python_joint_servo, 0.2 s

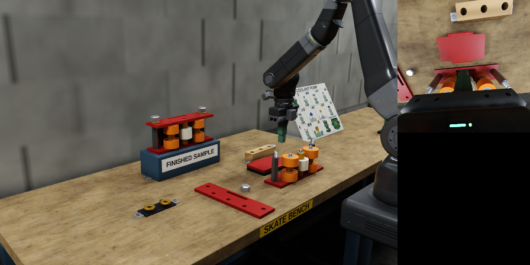R joints -2 34 98 0 48 3, 495 -48 125, 0 0 -100, -1 -100 0, 0. Torso joints 510. Base. Camera -263 1031 504, 72 -64 -26, -67 -74 -1
arm.servo_j([-0.039, 0.586, 1.715, -0.001, 0.835, 0.049])
arm.gripper.move(0.000)
torso.move(0.510)
base.move(0.000, 0.000, 0.000)

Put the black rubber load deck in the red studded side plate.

arm.servo_j([-0.039, 0.631, 1.662, -0.001, 0.844, 0.049])
arm.gripper.move(0.040)
